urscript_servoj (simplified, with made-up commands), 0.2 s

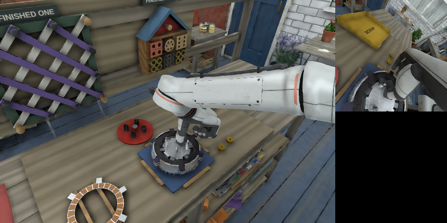R joints -12 12 102 -63 91 87, 574 -21 69, 0 3 -100, 0 -100 -3, 27, tips 23 33 154, 23 100 157, 9 62 105, -14 57 93, -30 56 84. Torso joints 403. Base. Camera 238 390 614, 59 -51 -63, -63 -77 3
servoj([-0.2071, 0.2154, 1.7872, -1.0910, 1.5929, 1.5185])
rq_move(204)
set_thumb([0.023, 0.033, 0.154])
set_index([0.023, 0.100, 0.157])
set_middle([0.009, 0.062, 0.105])
set_ring([-0.014, 0.057, 0.093])
set_little([-0.030, 0.056, 0.084])
set_torso([0.403])
set_base([0.000, 0.000, 0.0000])

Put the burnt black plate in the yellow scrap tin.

servoj([-0.2079, 0.2160, 1.7877, -1.0935, 1.5939, 1.5197])
rq_move(206)
set_thumb([0.023, 0.035, 0.155])
set_index([0.023, 0.099, 0.157])
set_base([0.000, 0.000, 0.0002])
